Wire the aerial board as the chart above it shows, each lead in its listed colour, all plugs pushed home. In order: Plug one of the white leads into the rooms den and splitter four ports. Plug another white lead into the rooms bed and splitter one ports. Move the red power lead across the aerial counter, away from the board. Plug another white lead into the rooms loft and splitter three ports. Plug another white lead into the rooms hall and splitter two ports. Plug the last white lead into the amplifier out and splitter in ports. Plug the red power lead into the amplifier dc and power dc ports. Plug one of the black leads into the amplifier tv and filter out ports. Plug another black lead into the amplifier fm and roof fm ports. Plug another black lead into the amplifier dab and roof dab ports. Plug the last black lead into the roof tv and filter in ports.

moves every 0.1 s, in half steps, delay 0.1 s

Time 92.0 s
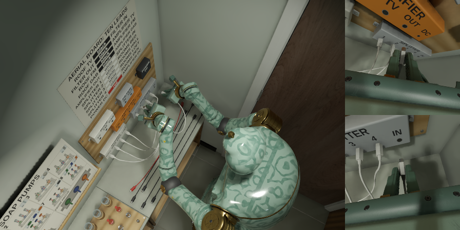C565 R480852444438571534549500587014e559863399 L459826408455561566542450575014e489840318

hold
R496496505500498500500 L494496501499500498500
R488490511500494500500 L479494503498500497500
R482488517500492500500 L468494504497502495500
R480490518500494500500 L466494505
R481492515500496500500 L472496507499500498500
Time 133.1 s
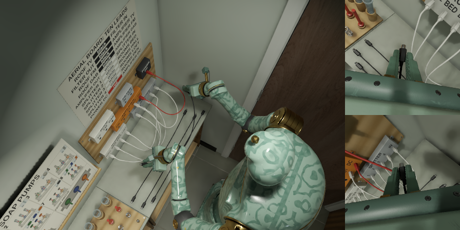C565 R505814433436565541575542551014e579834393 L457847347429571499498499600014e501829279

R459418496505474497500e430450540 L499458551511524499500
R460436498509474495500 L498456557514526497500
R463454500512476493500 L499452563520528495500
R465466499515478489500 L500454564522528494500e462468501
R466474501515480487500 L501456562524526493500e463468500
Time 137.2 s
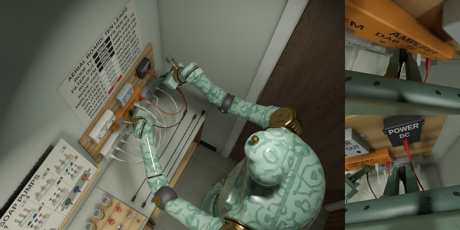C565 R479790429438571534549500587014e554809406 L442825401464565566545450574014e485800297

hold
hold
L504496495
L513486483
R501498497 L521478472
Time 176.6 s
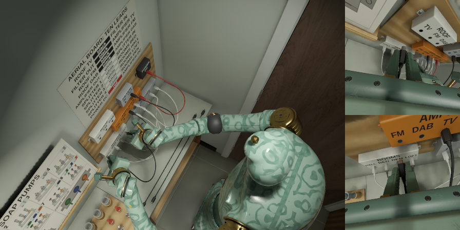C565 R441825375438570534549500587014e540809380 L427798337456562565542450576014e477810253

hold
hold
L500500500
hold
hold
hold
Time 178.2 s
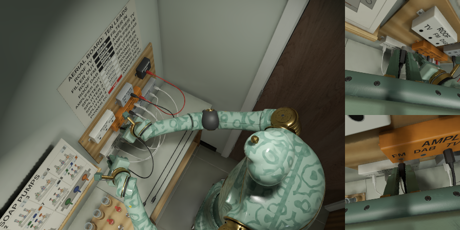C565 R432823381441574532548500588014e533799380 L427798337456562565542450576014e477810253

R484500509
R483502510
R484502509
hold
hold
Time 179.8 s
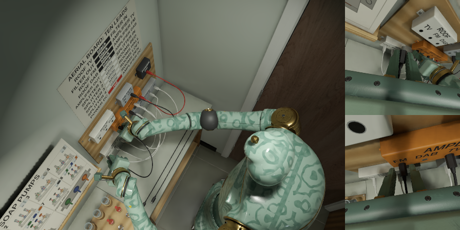C565 R431823382442575532548500588028e532797380 L427798337456562565542450576014e477810253

R529470486
R535460485 L504498502
R537446488501500502481 L505500504
R539430496502500503500 L506500506
R541420504502502503500e501500506 L507498508
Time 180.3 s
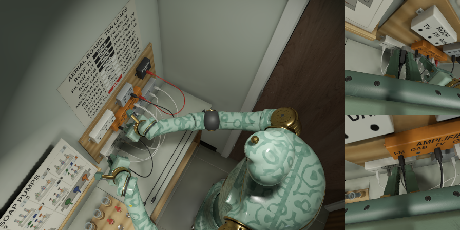C565 R441810379440574532548501588008e535802381 L428798338456562565542450576014e477810253

R542416509502502503500e498494504 L507498512
R546420515504502502500e500498500 L511498519
R555432528504504502500e503506498 L520498530
R563450542501506502500e510516501 L527498544
R567474556500508500500e517526506 L533500557
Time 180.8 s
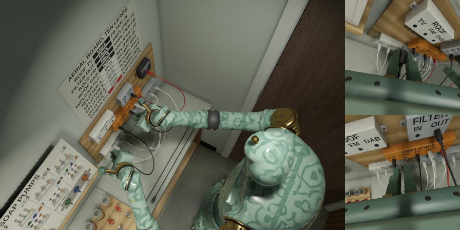C565 R455791385439571535550501587008e537804382 L432798345456562565542450576014e478810259

R561490559502510499500e521528509 L529502567
R549496550502508499500 L518504568503500501500
R533498534 L507508561
R515500514 L495508549
R504500502500502500500 L489506534
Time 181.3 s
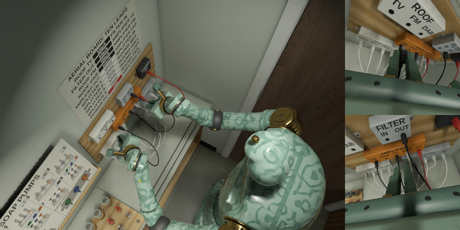C565 R466790396440571538554500584008e541809384 L435799362456562565542450576014e479809273

L493504516
hold
hold
hold
hold
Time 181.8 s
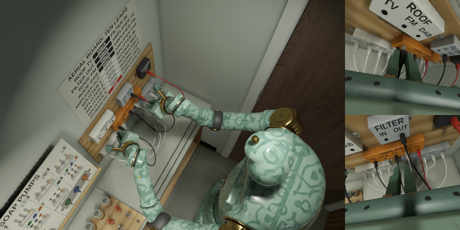C565 R466790396441571538555500584008e541809384 L434800364456561566542450575014e479809274

hold
hold
L486496499499500498500
L472494500496502498500
L470494503
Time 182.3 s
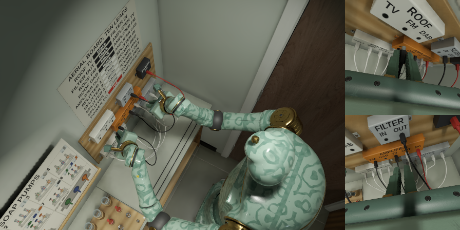C565 R466790396441571538555500584008e541809384 L431800364457563565542450576014e478807275

L473494506499500498500
L479496507
L480498509
L483498510
L486498508
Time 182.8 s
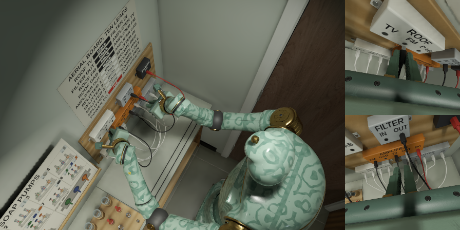C565 R466790396441571538555500584008e541809384 L425799367458564565542450576014e477803278

L488498507
L487500505
L483500507
L480502509
hold
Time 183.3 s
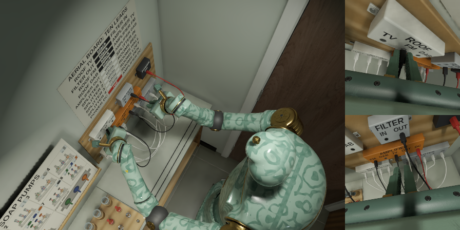C565 R467789396441571538555500584008e541809384 L422799368459564565542450576014e476801280

L489502504
hold
hold
L494500501
L499500498500500500500
L500500500
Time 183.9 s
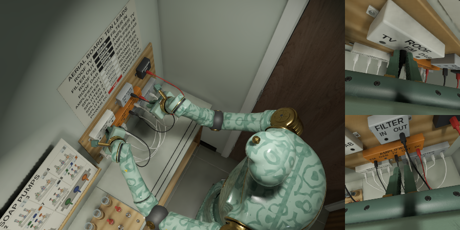C565 R466790396441571538555500584008e541809384 L422799368459564565542450576014e476801279

L500500500500500500514
hold
hold
L502498499
R503498501 L504496495
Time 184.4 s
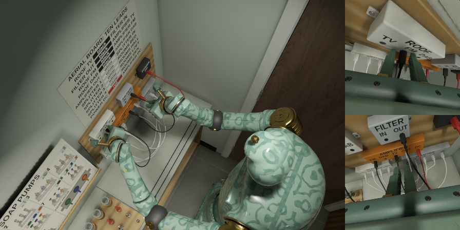C565 R466790396441571538555500584008e541809384 L422799368459564565542450576028e476801279

R508498509500502500500 L513488486
R512500521 L522478474
R518500531500504500500 L529476465
R525498541 L533476461501498502481
R536498560500506500500 L534480455
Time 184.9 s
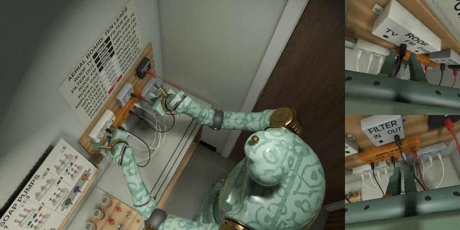C565 R469790402442571540556500583008e543810386 L427795362458564565542450576028e476803274

R545500578500510500500e524510537 L536486450504496502500
R548500588502510499500e528506546 L527498446504492502500
R551500590502510499500e530504545 L512510440503488501500
R550498589500510500500e533504546 L500520440502484499500
R550502589500510500500e536502546 L495528438502480499500
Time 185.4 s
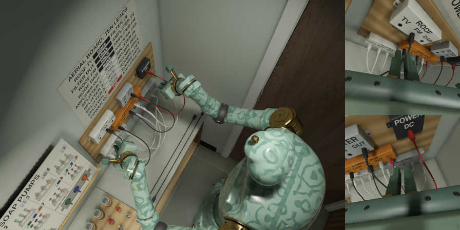C565 R482790424445571544563500578008e551812398 L433794347452560563537448577008e478810261

R556512586500514500500e544508541 L494538437499474498500
R560526577500518500500e553518537 L498552436497470499500
R559548556499524503500 L509566442497468499500
R557568536499528503500 L519576452495466499500
R553580516501530502500 L526580460492466498500
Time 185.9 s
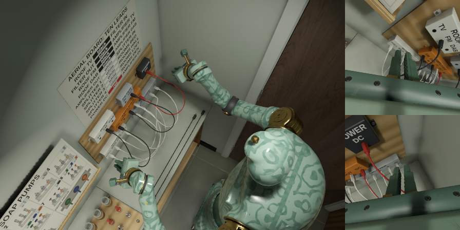C565 R497798444453570553575501566008e566820405 L433808331437561548515449585008e486821251

R549588502499532503500 L532582468492466498500
R546592492499532503500e564546475 L534582471492466498500e549540502
R543592487498532501500e561540474 L535582476492468498500e550536506
R544594484498532501500e557536470 L537582479492468498500e554536511
R544592484499532503500e555532467 L538580478492468498500e554534513
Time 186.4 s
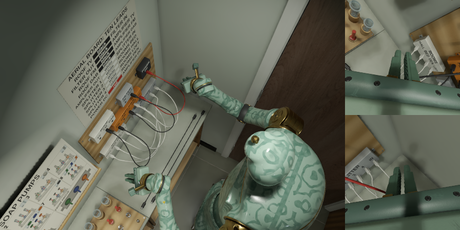C565 R510823443469570564592504540008e584832398 L442831322427565522486456589008e500832251

R544592484499532503500e549528465 L539580476490468499500e554532513
R543594482499532503500e544524464 L539582476489468497500e555528515
R543592482499530503500e539520464 L540582477491468496500e556524517
R543592482499530503520e535518464 L540580477492468498520e554522518
R543592482499532503500e528516464 L540580477492468498500e550520520
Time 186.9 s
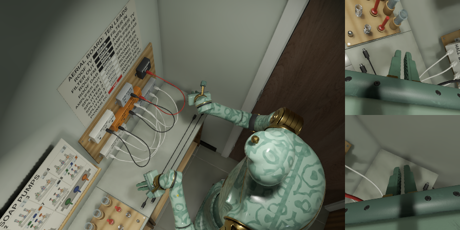C565 R522849439488570570599507510009e596838389 L453853316427568493459464584008e515839255

R541590483498530501500e520514466 L538578478491470496500
R533576486499528498500e508510470 L531566482490474494500
R525560488499524498500 L523552487488476491500
R517544490498520497500 L516542491487480489500
R512534493498516497500 L512534493486484487500
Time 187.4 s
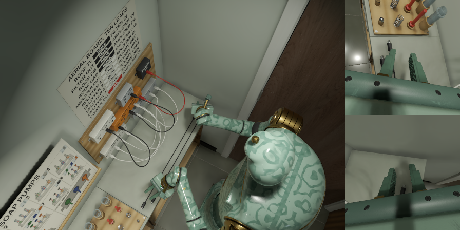C565 R532871436507571570598507484028e597841380 L462872311435569467436475573028e525842264

R509526495500514496500 L509528495488484486500
R507526496500514496500 L507526496488484486500
R507526496499514494500 L507524496488486486500
R507522496499514494500 L507522496488486486500
R504518495498512497500 L507520496490488490500
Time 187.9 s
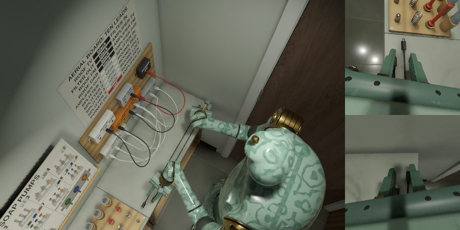C565 R534879434520571568595502470028e592842376 L464880309451571450424493565028e527840276

R504516495499510498500 L506516499491492492500
L504508500
L502502499499498498500
R500498500500500500500
hold
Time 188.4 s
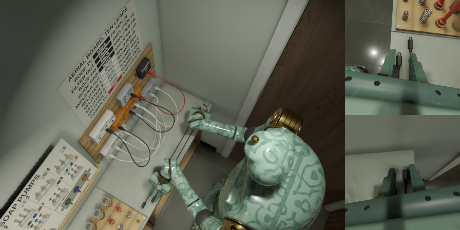C565 R535881434525571566593500464028e590841375 L465883309457570443420501560028e527839279

R500502500 L500502500
R502514499 L501512497
R503526501500502500500 L500524496
R503530501e500498512 L500530496
R502528499 L501528497
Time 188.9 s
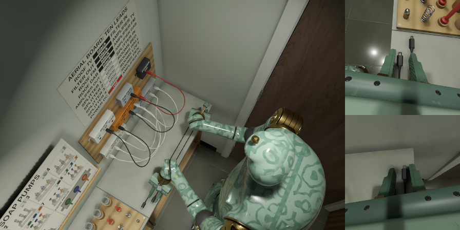C565 R535886434526571566593500463028e589841377 L465886309457570443420501560028e526839279

R502524499 L502522499
R502520499 L500520500
R500518500 L499518498
R500518500 L500516500
L500510500
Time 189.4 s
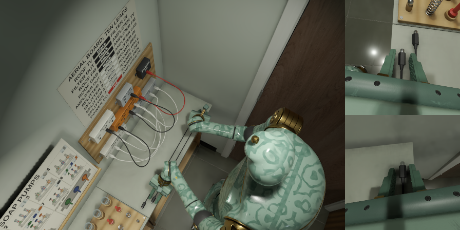C565 R535892434526571566593500463028e589841378 L465893308457570443420500560028e524838279

hold
hold
R500502500500500500472 L502500499500500500472
hold
L501500502
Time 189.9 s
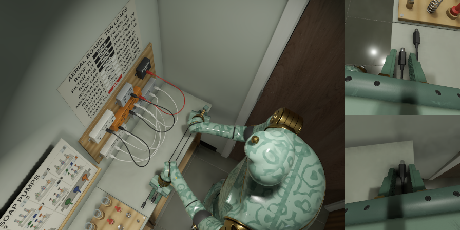C565 R535893434526570566593500463028e589841378 L465894308457570443420500560014e524838279

hold
hold
hold
hold
hold
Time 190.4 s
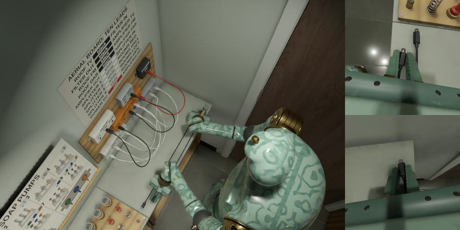C565 R535893434526570566593500463014e589841378 L465894308457570443420500560014e524838279

hold
hold
hold
R502484499 L502482499
R502466496499498498500 L502464499500502500500
R504456495500490500500 L506456499500512500500
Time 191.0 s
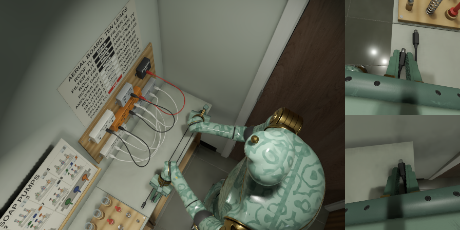C565 R535889434526571566593500464014e590841377 L466890309457571444421500561014e526839278

R507456492500480500500 L511456499501520502500
R504454486501474502500e552502510 L513454499503526505500e514514453
R500454479501472506500 L514452504507530508500e508512445
R492452474500470509500 L512452509512530509500e507510443
R486448471501470511500 L512448514516528512500e501508444
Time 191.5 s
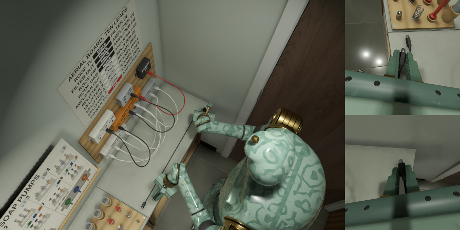C565 R535876429505571570599504488014e603842378 L469877310442571461438492578014e530842265

R480442472501472511500 L508442518519528512500e491504448
R473438476500472512500 L501436522519528512500e483498454
R462426485499472510500 L489424525517530509500e472494467
R452416493498472508500 L481414527514530508500e464492481
R444410499498474508500 L473410529512526505500e460492498
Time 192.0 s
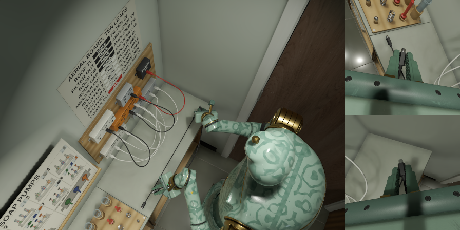C565 R526857423479571568598514516014e606840383 L467857316428569491464473589014e524842255

R441410506499474505500 L468408529511524503500e459490512
R442410508499476505500 L467408530510524501500e458488519
R442408508499476505500 L467408530508524502500e457484525
R441410506499476505500 L468408529509524504500e457482529
R443410505499476505500 L468406529511524503500e457480534
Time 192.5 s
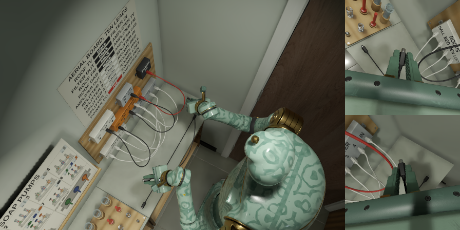C565 R509831425460570559590519538014e588837389 L458832325427567515486464592014e512838261

R443408505499476505500 L468406529510524501500e456476539
R442408503498476504500 L470408528510524501500
R441410501498474504500e417460515 L468410529506526503500
R441414494500474504500e424454516 L466412529505526504500
R436422477502474503500e427454505 L467422528500526504500
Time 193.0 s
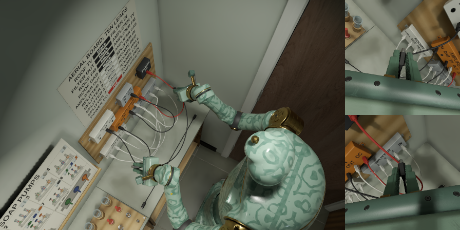C565 R493807425445569546578523558014e565827393 L449806333433564537509458590014e500829273

R431434456503474501500e429454497 L469436527493526504500
R432452437505476497500e440460488 L472452523487524505500
R434466425509478495500e449466479 L474466519485522506500
R437476418510478494500e454468476 L477474516483520507500
R439480417509478492500e458468475 L478478515482518508500
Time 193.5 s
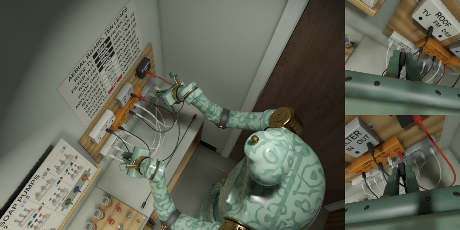C565 R474794408438569537563516576014e548816388 L441794340439567543531470590014e488818279

R437482418508478493500e459464477 L479482516482518508500
R438488420508478493500e463464480 L479484516483516507500
R443510431509482495500e476476491 L482486513483514507500
R450532448507488496500e491488500 L485488513483512507500
R463554471505492497500e506502510 L489490513487510505500
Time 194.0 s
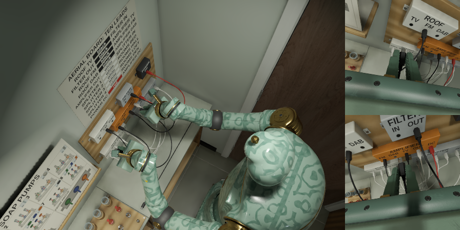C565 R458794389437571532551506586014e540809384 L435791343441570541545486588014e483811280

R474568487e516514516 L493492508491506505500
R478576494502500499500e520518514 L496496505491502505500
R479578496503500498500 L496498505493500504500
R479576496 L499500505495500503500
R480574497503500501500 L499500505495500503500
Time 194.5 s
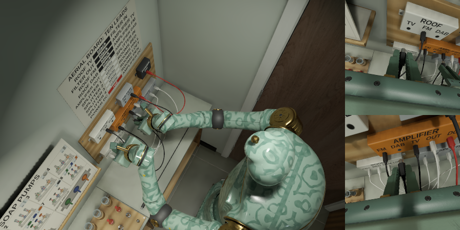C565 R450815385438571533549502587014e544812386 L433790346440571537548496587014e480806282

R483564498 L499498505495500503500
R487548498502500499500 L499498503495500503500
R496526500
R500508500
L503498501
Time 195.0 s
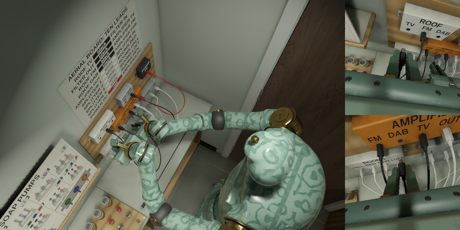C565 R447826385439571535549500587014e545813386 L433790347438571534548500587014e480805283

hold
hold
hold
hold
hold
hold
